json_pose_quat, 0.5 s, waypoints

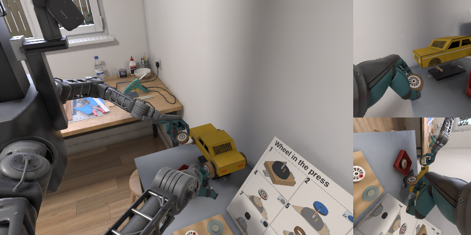R 486 -301 155, 77 -11 -62, 1 99 -17, 6, tips 18 32 107, 19 60 107, 6 45 63, -10 43 56. L 545 95 64, 29 -46 -84, -95 -1 -33, 35, tips 16 -12 124, 15 -78 125, 6 -46 63, -10 -43 56. Camera 247 -713 692, 28 81 -52, 93 -35 -5
{"right": {"position": [0.486, -0.301, 0.155], "rotation": [0.427, -0.034, 0.900, -0.079], "gripper": 0.006, "thumb": [0.018, 0.032, 0.107], "index": [0.019, 0.060, 0.107], "middle": [0.006, 0.045, 0.063], "ring": [-0.010, 0.043, 0.056]}, "left": {"position": [0.545, 0.095, 0.064], "rotation": [0.051, 0.653, -0.701, 0.281], "gripper": 0.035, "thumb": [0.016, -0.012, 0.124], "index": [0.015, -0.078, 0.125], "middle": [0.006, -0.046, 0.063], "ring": [-0.010, -0.043, 0.056]}}

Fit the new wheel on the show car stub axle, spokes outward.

{"right": {"rotation": [0.426, -0.035, 0.900, -0.080], "gripper": 0.000, "thumb": [0.018, 0.037, 0.104], "index": [0.020, 0.052, 0.103], "ring": [-0.010, 0.042, 0.056]}, "left": {"position": [0.508, 0.077, 0.101], "rotation": [-0.133, 0.473, -0.839, 0.234], "gripper": 0.020, "thumb": [0.017, -0.034, 0.121], "index": [0.017, -0.056, 0.121]}}
